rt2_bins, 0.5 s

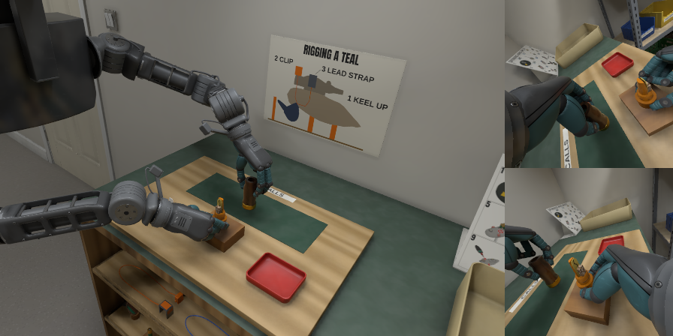R 636 92 70, -1 82 -58, 100 1 0, 14, tips 16 27 124, 15 67 125, 6 45 62, -10 43 56. L 646 211 112, 0 0 -100, -100 0 0, 30, tips 16 -23 124, 23 -68 126, 7 -67 125, -11 -43 56. Camera 1061 -398 614, -48 71 -51, 80 60 7

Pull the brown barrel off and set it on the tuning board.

0 128 128 128 128 128 128 255 128 128 128 128 128 128 128 128 128 128 128 128 128 127 106 128 128 128 216 128 128 128 128 128 128 128 128 128 128 128 128
